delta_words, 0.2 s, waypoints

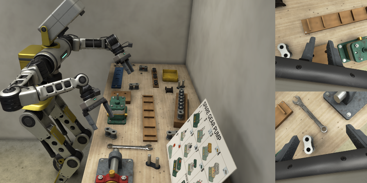R -141 694 1016, 50 81 -32, -53 0 -85, 110. L -28 638 1467, 53 80 -28, -46 -1 -89, 28. Base. Camera 826, 1 47 88, 100 -2 0

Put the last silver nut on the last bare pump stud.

R right 0 open 1 L right 9 down 16 away 61 ccw 8 tipleft 3 B500500500
